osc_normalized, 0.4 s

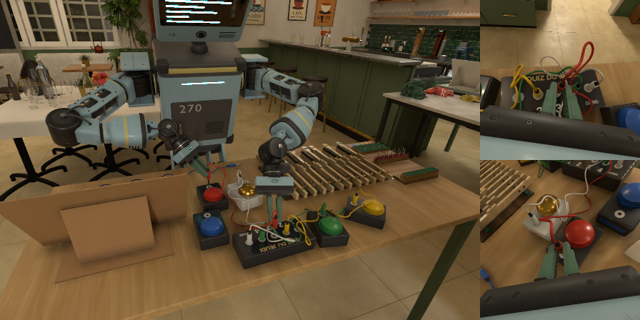R 376 -49 106, 44 57 -70, 78 -63 -2, 12. L 681 87 100, 66 -21 -72, -29 -96 1, 12. Base. Camera 1207 -208 602, -84 29 -47, 32 95 2

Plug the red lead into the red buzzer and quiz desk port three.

[0.001, 0.001, -0.072, 0.000, 0.000, 0.000, 1.00, -0.001, -0.004, -0.034, 0.000, 0.000, 0.000, 1.00, 0.000, 0.000, 0.000]
